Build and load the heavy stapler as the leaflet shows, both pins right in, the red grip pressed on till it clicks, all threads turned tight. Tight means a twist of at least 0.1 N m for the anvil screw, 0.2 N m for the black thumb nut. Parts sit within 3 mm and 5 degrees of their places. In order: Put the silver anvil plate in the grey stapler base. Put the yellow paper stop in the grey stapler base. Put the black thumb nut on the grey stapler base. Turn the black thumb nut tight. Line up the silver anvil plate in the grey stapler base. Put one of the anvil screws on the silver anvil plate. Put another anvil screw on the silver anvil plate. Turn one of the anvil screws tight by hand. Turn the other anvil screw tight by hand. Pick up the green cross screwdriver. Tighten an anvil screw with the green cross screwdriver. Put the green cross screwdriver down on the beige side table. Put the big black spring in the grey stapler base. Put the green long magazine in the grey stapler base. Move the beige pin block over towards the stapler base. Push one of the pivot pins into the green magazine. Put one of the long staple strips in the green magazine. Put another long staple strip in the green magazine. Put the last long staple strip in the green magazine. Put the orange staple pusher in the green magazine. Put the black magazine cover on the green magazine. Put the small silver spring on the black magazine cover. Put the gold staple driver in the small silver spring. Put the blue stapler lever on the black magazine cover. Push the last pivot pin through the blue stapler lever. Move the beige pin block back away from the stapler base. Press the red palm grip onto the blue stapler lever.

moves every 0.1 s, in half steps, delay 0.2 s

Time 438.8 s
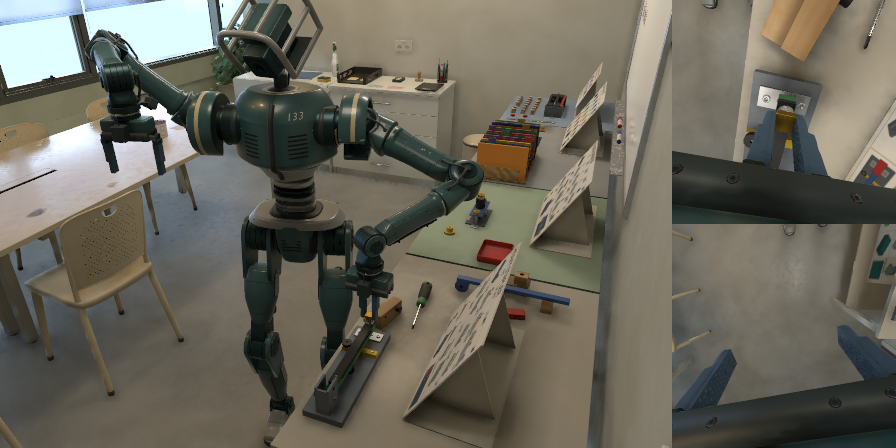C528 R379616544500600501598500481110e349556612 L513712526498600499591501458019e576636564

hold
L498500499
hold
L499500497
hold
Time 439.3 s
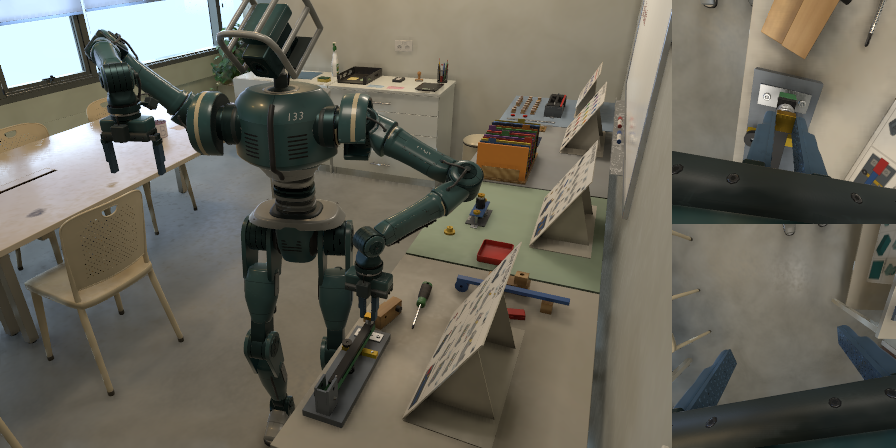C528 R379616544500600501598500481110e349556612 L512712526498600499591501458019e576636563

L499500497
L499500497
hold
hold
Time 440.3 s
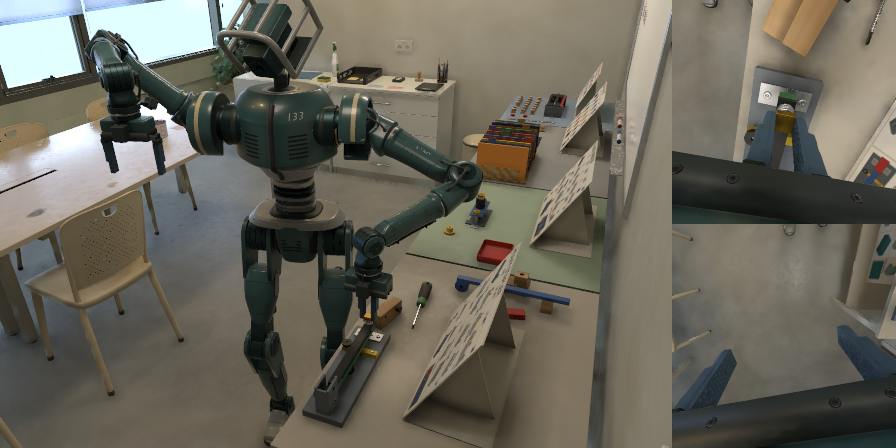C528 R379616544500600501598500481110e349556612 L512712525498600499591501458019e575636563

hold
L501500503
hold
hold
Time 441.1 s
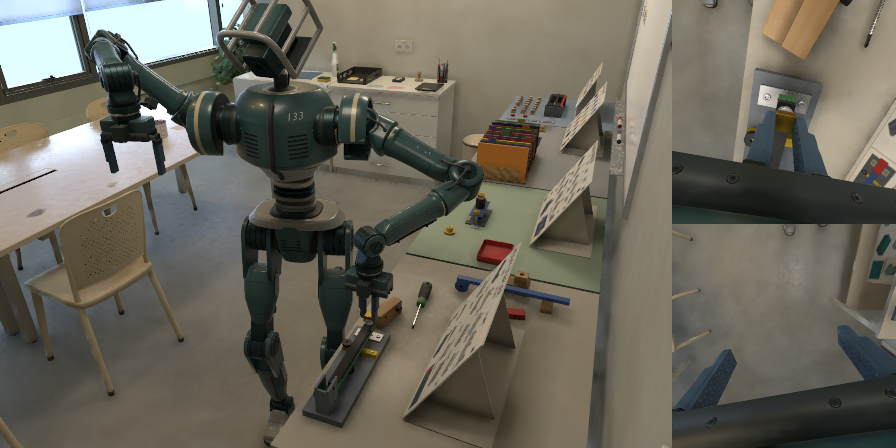C528 R379616544500600501598500481110e349556612 L512712526498600498591501458019e576636563

hold
hold
L507474504500498500507
L518446510501492498500
L551436525499478497500
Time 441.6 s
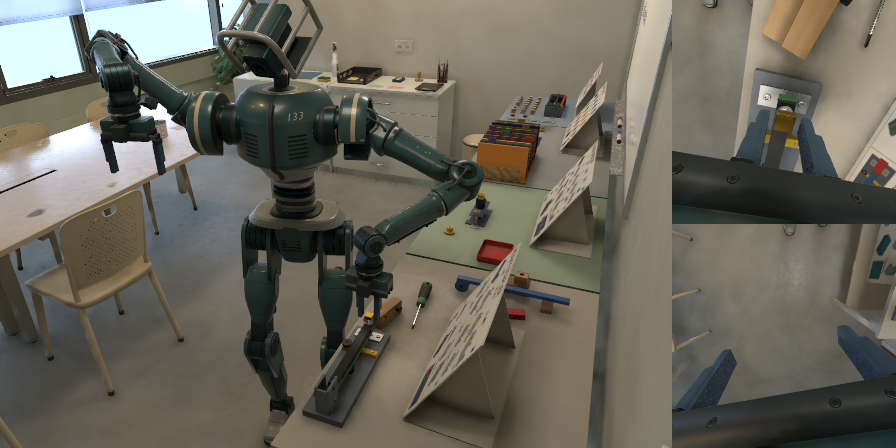C528 R379616544500600501598500481110e349556612 L512712526498600498591501458032e576636563

L580436539497466497500
L596438546497460495500
L598440547499458496500
L600442549499458496500
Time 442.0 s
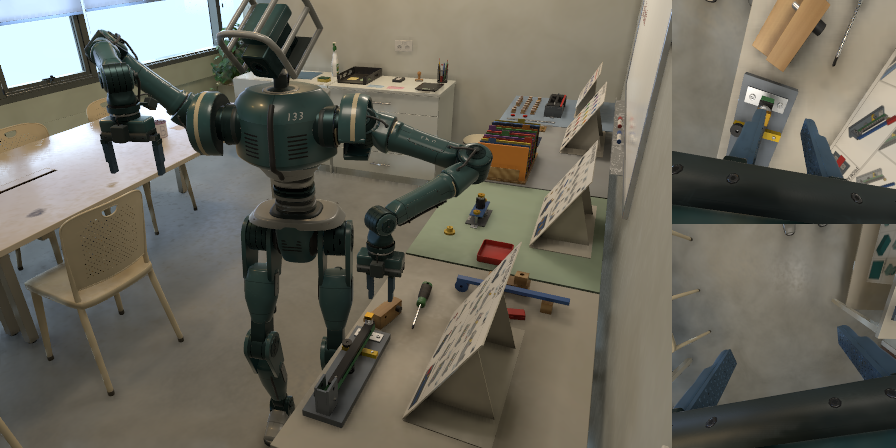C528 R379616544500600501598500481110e349556612 L523699531500600497596499472039e584625573

L602446550497458497500
L605458551497456497500
L609470552496454494500e490420608
L614482550493450496500e479434598
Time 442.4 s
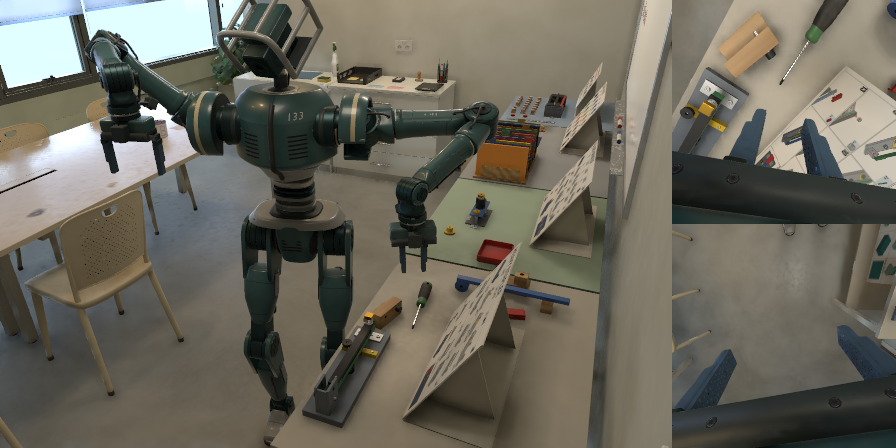C528 R379616544500600501598500481110e349556612 L545686542504600496600496504039e591603595

L614496550493446496500e477446585
L614512550493444496500e477462564
L613524547491444495500e481476544
L613534547491446495500e488488532
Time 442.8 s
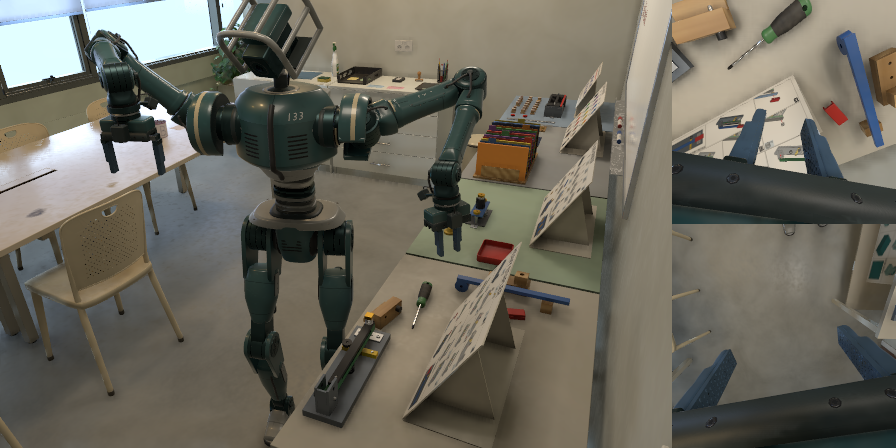C528 R379616544500600501598500481110e349556612 L570682554510599494591494541039e587588617

L611540547490448497500e494500523
L607542545489448496500e499510515
L598540542489452496500e503514505
L567542528492468498500e508520494
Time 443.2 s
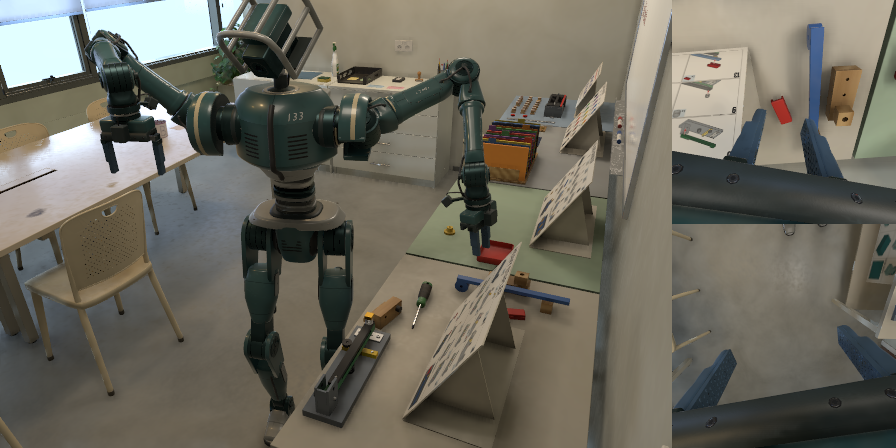C528 R379616544500600501598500481110e349557612 L595689564515599492566496575039e584585625

L532542512498484499500
L510526503
hold
hold
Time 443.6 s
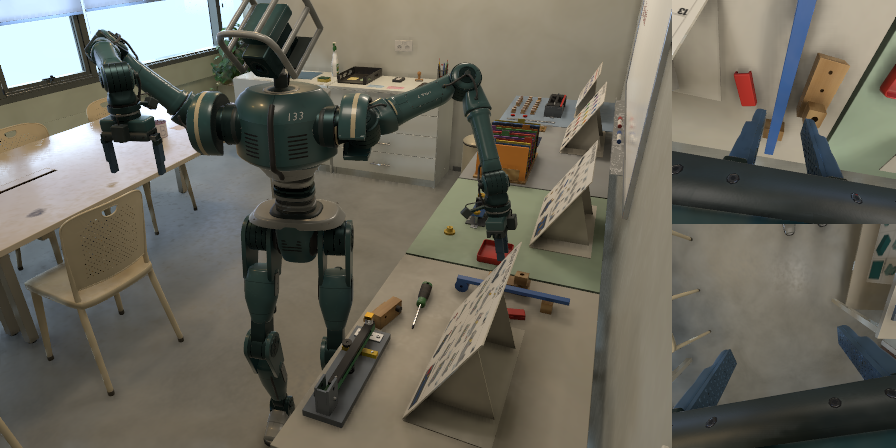C528 R379616544500600501598500481110e349556612 L610699571518598491544500590039e586589624

hold
L503520499
L503542497501500498500
L504554495
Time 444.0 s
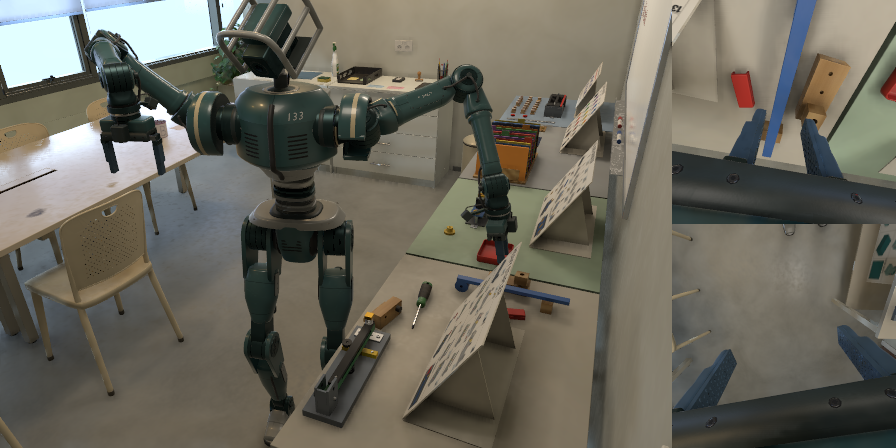C528 R379616544500600501598500481110e349556612 L610700571519598491544500590039e586589624

L506554496
L503554497502500501500
L503554497503500499500e511534466
L503546499
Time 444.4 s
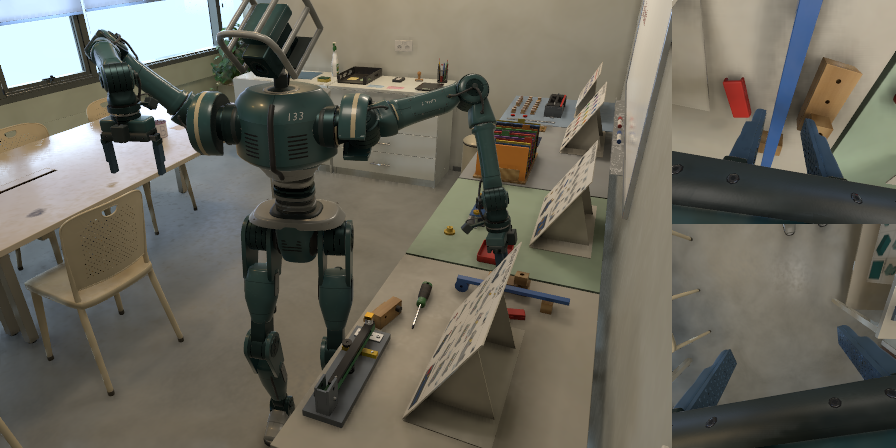C528 R379616544500600501598500481110e349556612 L611709570519598491544499590039e589595616

L503534499
L502528501
L500524500
L498514499
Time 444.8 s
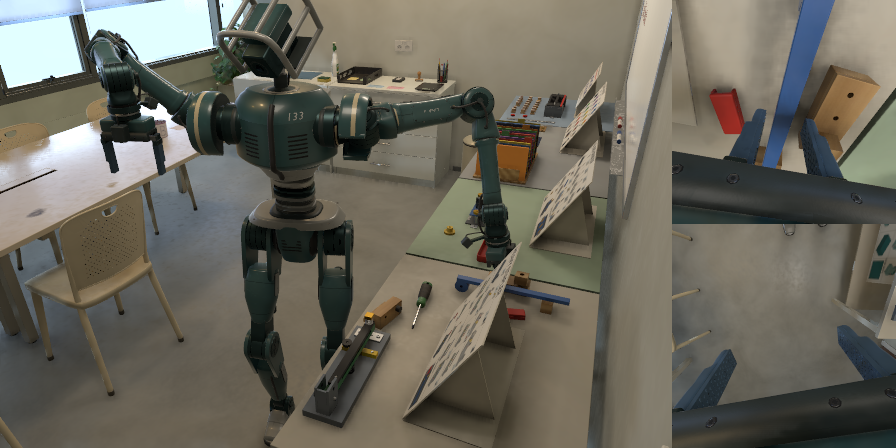C528 R379616544500600501598500481110e349556612 L612721569520598492544498590039e591601609

L500504500
hold
L500500500500502500473
L500500500
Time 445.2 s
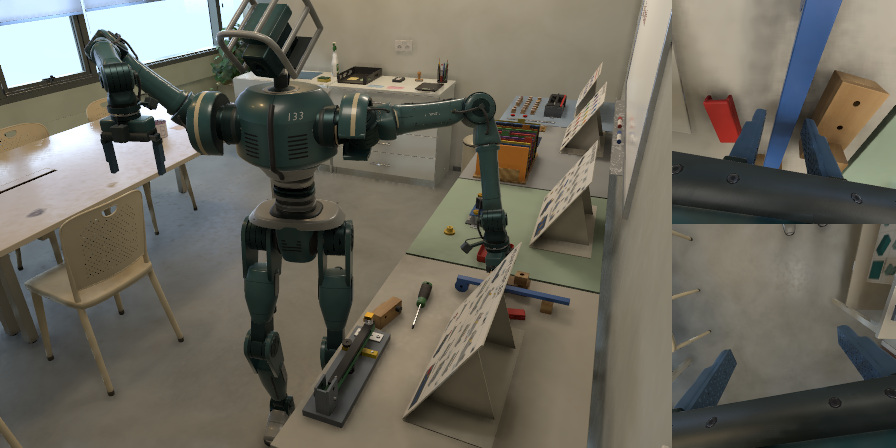C528 R379616544500600501598500481110e349556612 L612724570520598492544498590039e591603607

hold
hold
hold
hold
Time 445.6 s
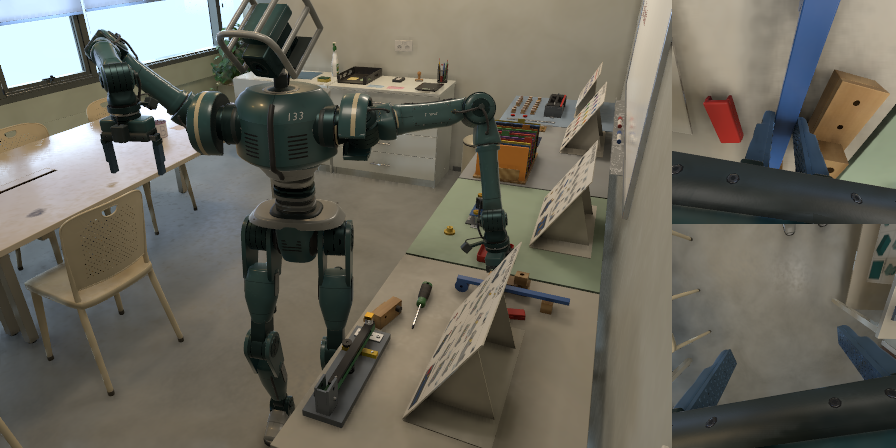C528 R379616544500600501598500481110e349556612 L612724570520598492545498589021e591603607

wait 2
L498474499500498500500
L493444496500494500500
L482416492499488502500e488458557
L473396485499484502500e483456566
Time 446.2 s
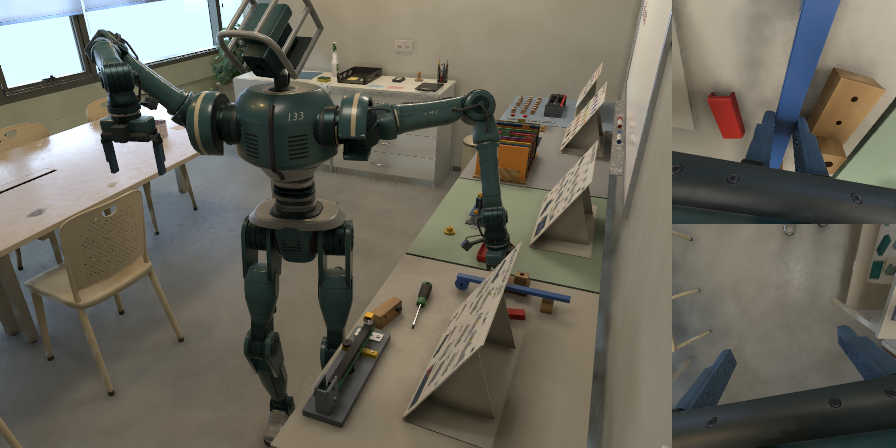C528 R380616544500600501598500481110e349556612 L611720569520598493544498590020e591602608

L468388481499482502500e479456558
L463390477501482504500e479460546
L449402469501482504500e484474530
L432416457499480502500e492486510
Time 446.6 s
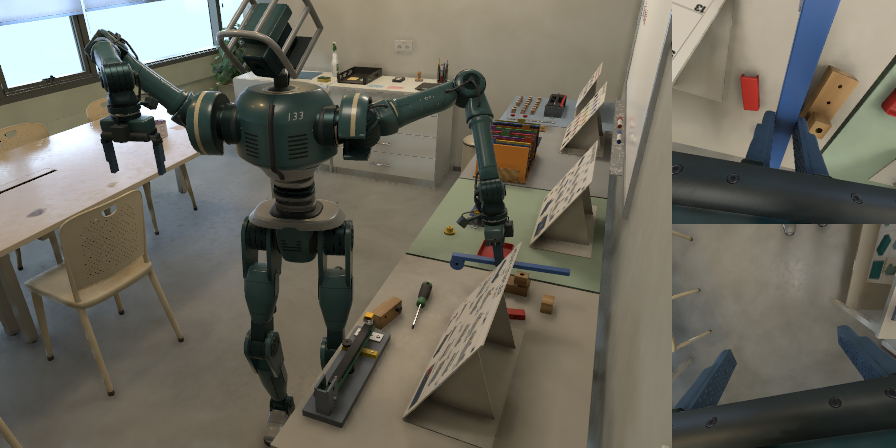C528 R379616544500600501598500481110e349556612 L606698566519598495532499595020e587592621

L417436450499468502500e504502487
L409454445499458504500e514520463
L402470441499456504500
L400482440501456503500
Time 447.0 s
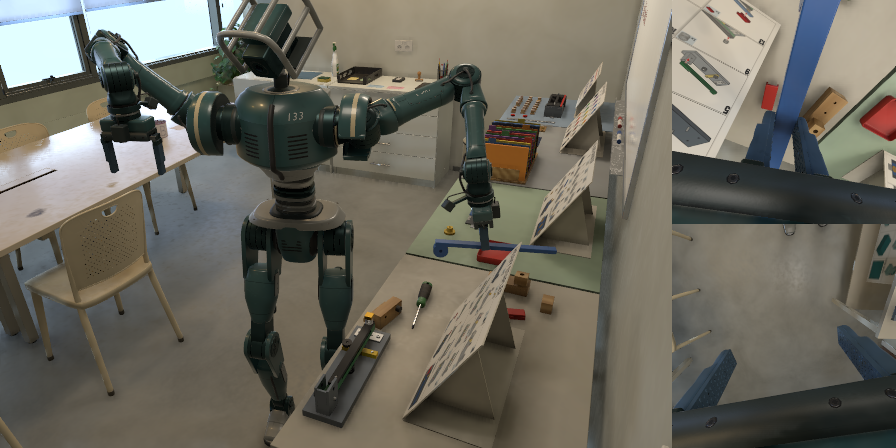C528 R379616544500600501598500481110e349556612 L590681557517598499512499599020e586588624

L400492440501458503500
L398496437499460502500
L398498439500462500500
L398498439500462500500
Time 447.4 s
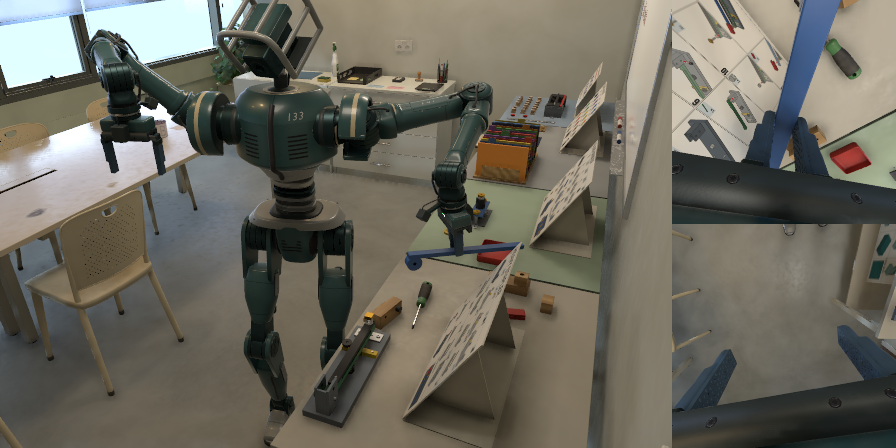C528 R379616544500600501598500481110e349556612 L568677543515599505478499598020e590597608

L398500437500462500500
L398500437500462500500
L398502439501458498500
L398506439501456498500e442552395
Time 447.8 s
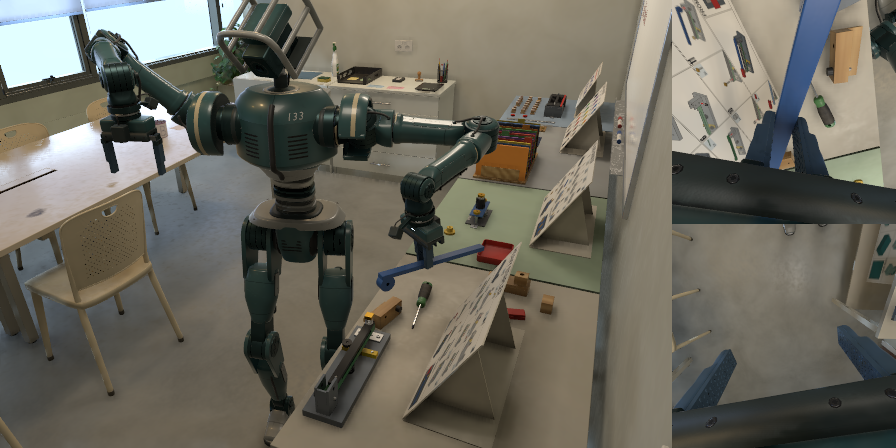C528 R379616544500600501598500481110e349556612 L545677530513599510451498587020e589613583

L400514440501456496500
L402524441499456496500
L406542446499462497500
L417560452501470498500
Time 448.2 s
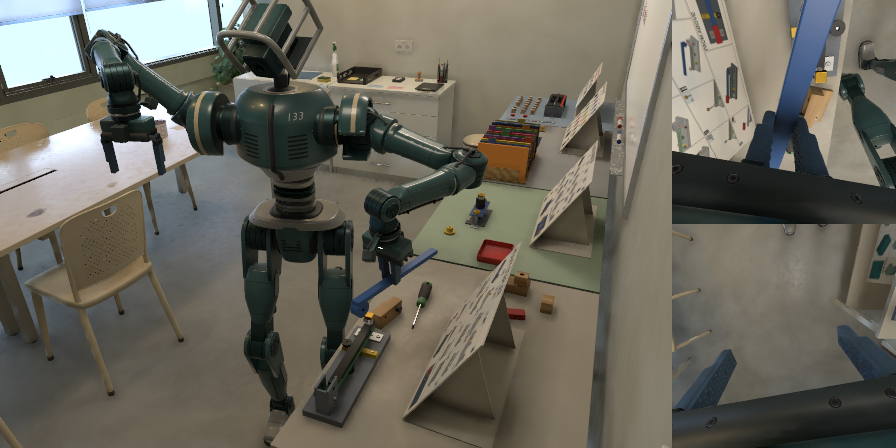C528 R379616544500600501598500481110e349556612 L523680516511598516424498565020e576626559

L435580462501474498500
L452588472501474498500
L473576485501482498500
L492554493
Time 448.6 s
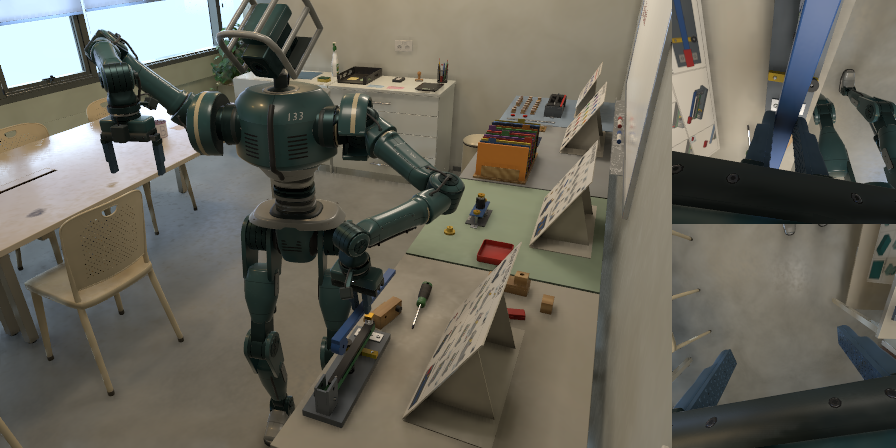C528 R379616544500600501598500481110e349556612 L506695506509598520411499545020e559636546

L501528498
L502508501
hold
hold
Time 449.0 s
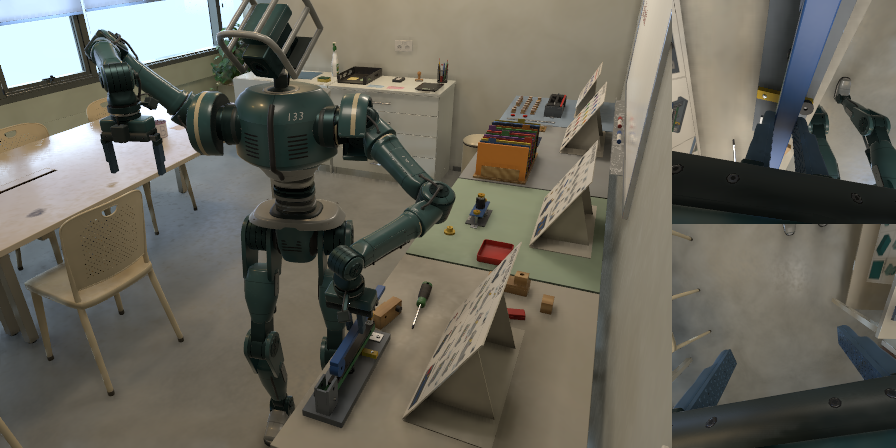C528 R379616544500600501598500481110e349556612 L503704505509598520409500540020e554641544

L500500500
L496502499498500499500
L492504499496500501500
L492504498
L493502496
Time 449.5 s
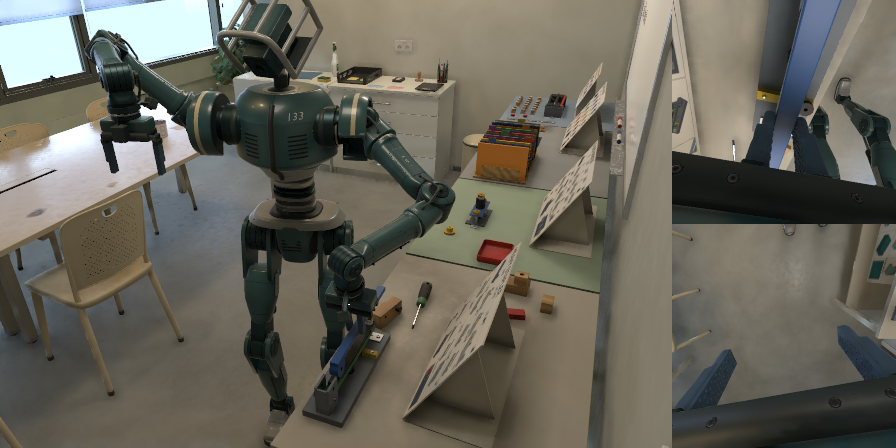C528 R379616544500600501598500481110e349556612 L503705505509598520409500540020e554641544

L494502492
L495500490498502499500
L495500490
L495500490
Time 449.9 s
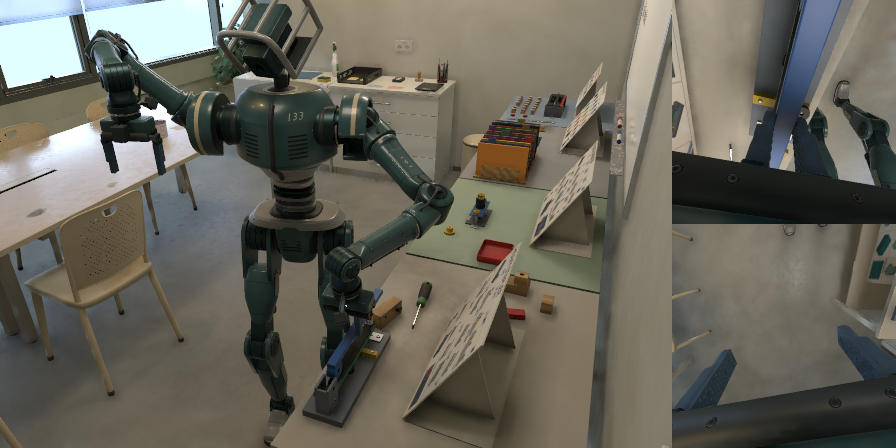C528 R379616544500600501598500481110e349556612 L502706504508598518409500541020e553642544

L495500490
L495500490
L495500490
L495498490
